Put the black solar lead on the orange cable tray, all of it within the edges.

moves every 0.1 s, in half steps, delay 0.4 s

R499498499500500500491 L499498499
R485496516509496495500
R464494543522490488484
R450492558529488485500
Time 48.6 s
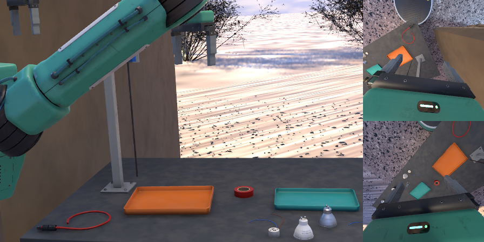C512 R508528571500600500433500574110e498487479 L387505621499600500432500573110e297467634

R448490562529486485491e492488509
R448488562529486485500
R448488562531486483491
R448488562531486483500
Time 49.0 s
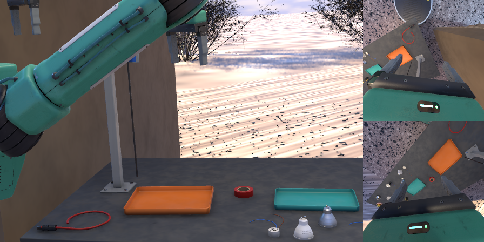C512 R503528577506599511429497570093e498487480 L388505621499600500432500573110e297467634

R450488561531486483492e493490517
R448488562532486485500e492488518
R447488561532486485491e493490522
R447486561531486483500e491490526 L497500497
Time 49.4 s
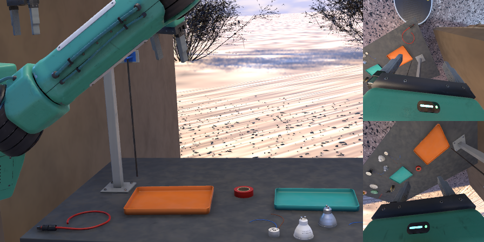C512 R492526592516593533421492561075e497485482 L387505621499600500432500573110e297467634

R447486561531486483491e490490531
R447486561532486485500e490490533
R447484561532486485500
R447484558531486483500
